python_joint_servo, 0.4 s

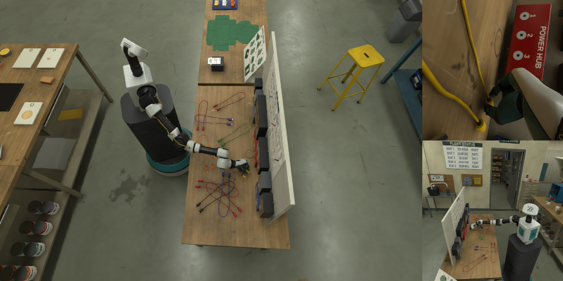R joints 29 48 49 71 -32 -98, 536 -701 15, 42 -64 -64, 83 55 0, 4, tips 15 33 124, 17 58 126, 6 46 62, -10 43 55, -22 42 50. Torso joints 324. Base. Camera 194 -1186 1562, 10 46 -88, 95 -30 -5
arm.servo_j([0.505, 0.839, 0.852, 1.246, -0.552, -1.712])
arm.gripper.move(0.004)
arm.move_thumb(0.015, 0.033, 0.124)
arm.move_index(0.017, 0.058, 0.126)
arm.move_middle(0.006, 0.046, 0.062)
arm.move_ring(-0.010, 0.043, 0.055)
arm.move_little(-0.022, 0.042, 0.050)
torso.move(0.324)
base.move(0.000, 0.000, 0.000)

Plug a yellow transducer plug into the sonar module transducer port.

arm.servo_j([0.362, 1.016, 1.120, 1.275, -0.740, -1.585])
arm.gripper.move(0.000)
arm.move_thumb(0.018, 0.048, 0.119)
arm.move_index(0.018, 0.042, 0.119)
arm.move_middle(0.006, 0.045, 0.062)
